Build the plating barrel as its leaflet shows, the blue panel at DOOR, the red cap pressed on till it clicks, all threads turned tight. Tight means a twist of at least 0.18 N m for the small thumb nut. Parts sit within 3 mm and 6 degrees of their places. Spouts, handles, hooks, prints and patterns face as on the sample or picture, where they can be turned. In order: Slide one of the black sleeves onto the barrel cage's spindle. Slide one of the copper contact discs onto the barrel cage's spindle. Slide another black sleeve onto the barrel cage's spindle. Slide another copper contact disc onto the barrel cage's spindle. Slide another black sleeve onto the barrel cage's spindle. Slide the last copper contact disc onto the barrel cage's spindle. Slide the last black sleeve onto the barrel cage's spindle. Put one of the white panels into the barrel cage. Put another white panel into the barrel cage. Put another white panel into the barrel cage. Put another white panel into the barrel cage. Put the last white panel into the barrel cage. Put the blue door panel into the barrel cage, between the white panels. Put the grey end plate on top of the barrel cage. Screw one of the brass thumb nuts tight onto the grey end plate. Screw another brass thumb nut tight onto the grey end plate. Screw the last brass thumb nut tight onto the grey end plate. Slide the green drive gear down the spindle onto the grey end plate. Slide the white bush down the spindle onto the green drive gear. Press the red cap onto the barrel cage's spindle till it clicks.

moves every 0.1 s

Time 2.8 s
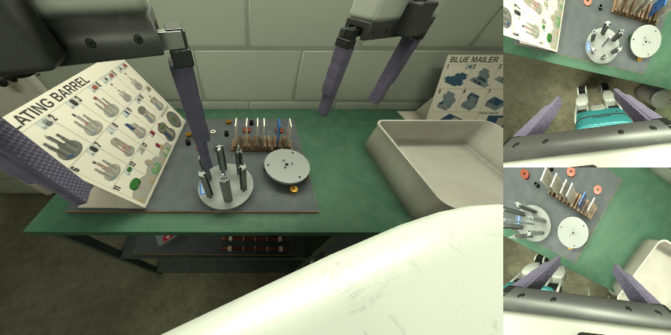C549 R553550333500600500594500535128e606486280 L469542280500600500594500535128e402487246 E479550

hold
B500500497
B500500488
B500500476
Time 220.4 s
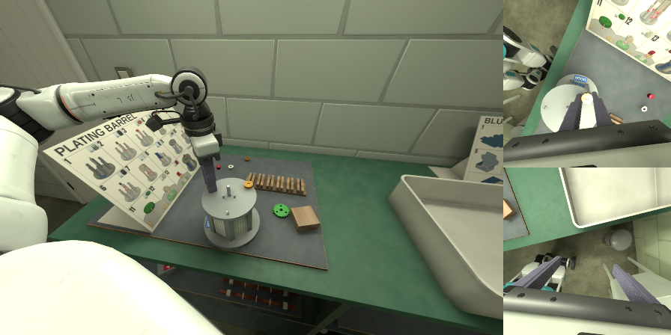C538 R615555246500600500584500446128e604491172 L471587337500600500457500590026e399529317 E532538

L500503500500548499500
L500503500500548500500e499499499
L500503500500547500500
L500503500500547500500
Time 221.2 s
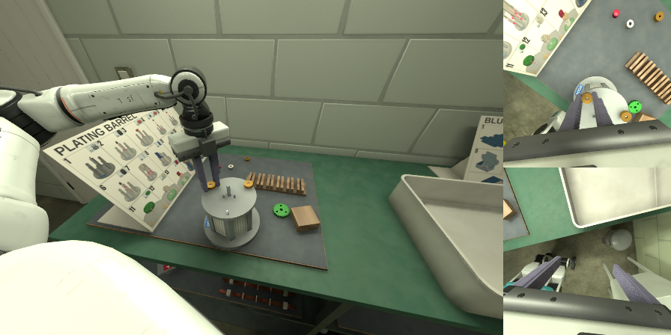C538 R615554246500600500584500446128e604491172 L471587337500600500582500557026e399530317 E532538

L500504500500516500500
L500504500499515500500
L500504500499515500500
L500504500500515500500e499498499
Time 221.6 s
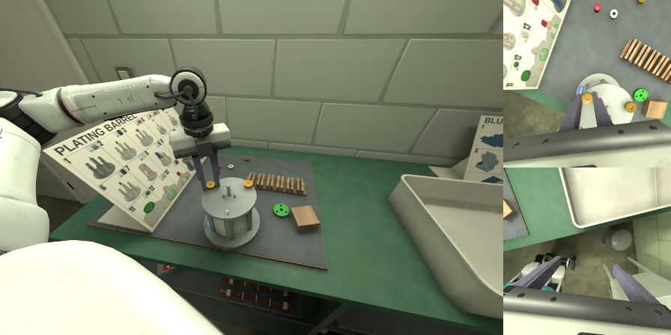C538 R615554246500600500584500446128e604491172 L471587337500600500593500536026e399530317 E532538

L500504500500515500500
L500504500500515500500
L500504500500516500500
L500504500500516500500
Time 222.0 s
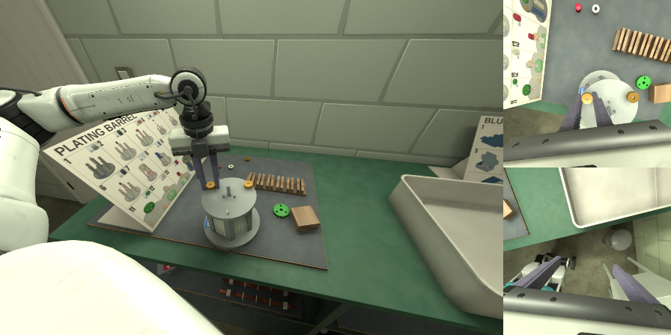C538 R615554246500600500584500446128e604491172 L471587337500600500599500513026e399530317 E532538

L500504500500515500500
L500504500500515500500
L500504500500512500500
L500504500500508500500
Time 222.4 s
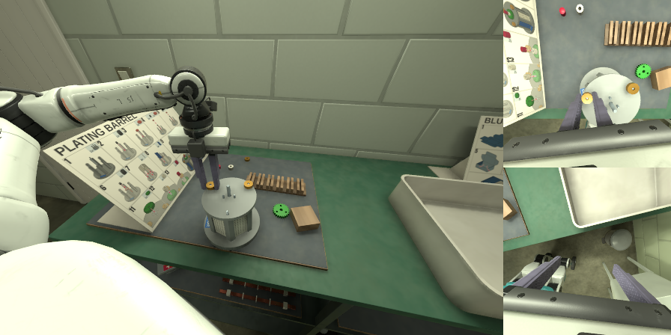C538 R615554246500600500584500446128e604491172 L471587337500600500600500495026e399530317 E532538

L500500500500500500500
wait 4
L500500500500499500500
L500501500500501500500
L500502500500504500500
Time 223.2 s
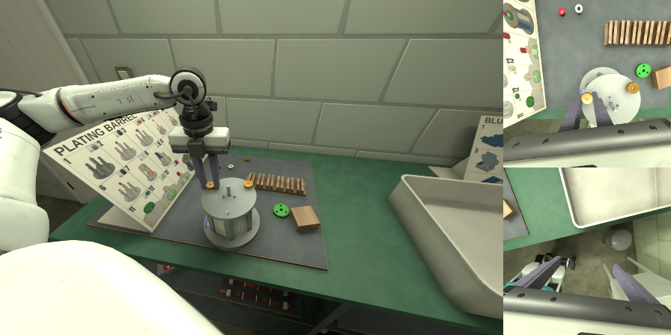C538 R615554246500600500584500446128e604491172 L471587336500600500600500495026e399530317 E532538

L500503500500507500500
L500504500500508500500
L500504500500506500500
hold
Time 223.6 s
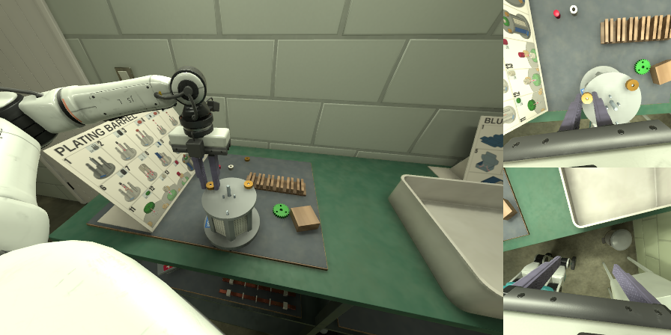C538 R615554247500600500584500446128e604491172 L471587337500600500599500488026e399530317 E532538

hold
L500500501500500500500
hold
hold
hold
L500500500
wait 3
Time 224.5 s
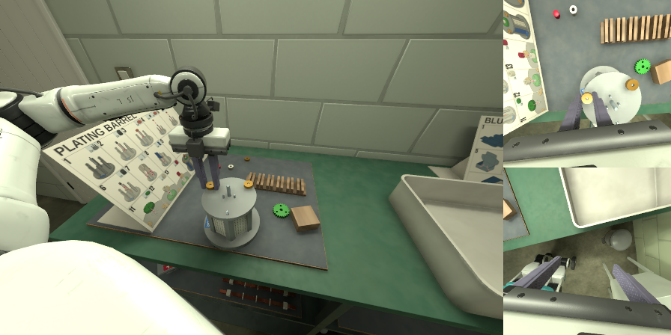C538 R615554246500600500584500446128e604491172 L471587336500600500599500487026e399530317 E532538

L500500500500500500510
L500500500500500500508
hold
hold
